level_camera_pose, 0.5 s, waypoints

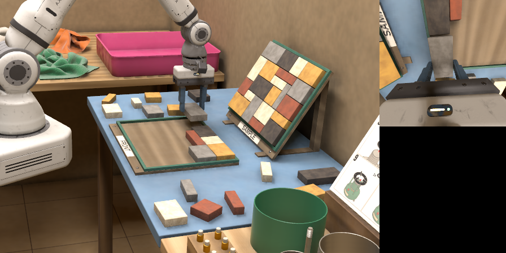R 36 598 1666, 0 100 0, -95 0 -32, 50. Camera 661, 2 37 93, 100 -5 0
R509650667500600500405500468050

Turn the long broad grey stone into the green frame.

R509657667500600500405500468042
